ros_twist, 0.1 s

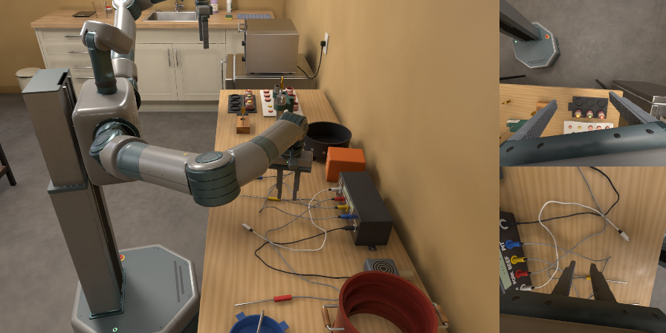R 573 -333 90, 4 9 -99, -92 39 0, 36. L 444 573 342, 0 0 -100, 0 100 0, 128. Base. Camera 230 -1222 814, 20 81 -55, 97 -23 1

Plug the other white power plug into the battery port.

right_twist: {linear: {x: -0.072, y: -0.013, z: -0.003}, angular: {x: 0.01, y: 0.01, z: 0.78}}
right_gripper: {position: 0.036}
left_twist: {linear: {x: 0.000, y: 0.000, z: 0.000}, angular: {x: 0.00, y: 0.00, z: 0.00}}
left_gripper: {position: 0.128}
cmd_vel: {linear: {x: 0.000, y: 0.000}, angular: {z: 0.00}}
